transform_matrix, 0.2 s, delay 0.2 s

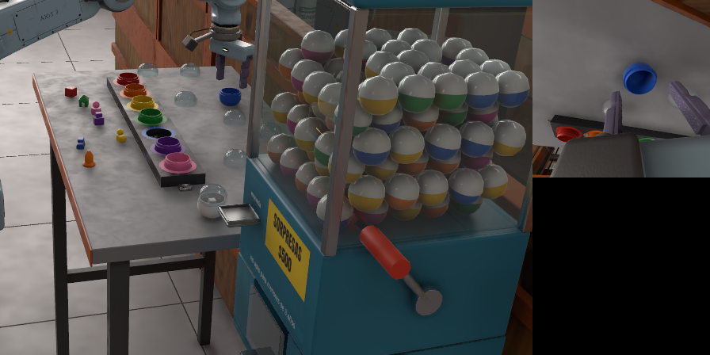R 699 320 62, -1 0 -100, 49 -87 0, 60. Base. Camera 111 -1442 703, 34 83 -43, 94 -34 8
matrix: 0.872 0.490 -0.006 0.699 0.490 -0.872 -0.004 0.320 -0.007 0.001 -1.000 0.062; gripper: 0.060
base: 0.000 0.000 0.000

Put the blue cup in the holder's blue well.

matrix: 0.872 0.490 -0.005 0.698 0.490 -0.872 -0.004 0.321 -0.007 0.001 -1.000 0.038
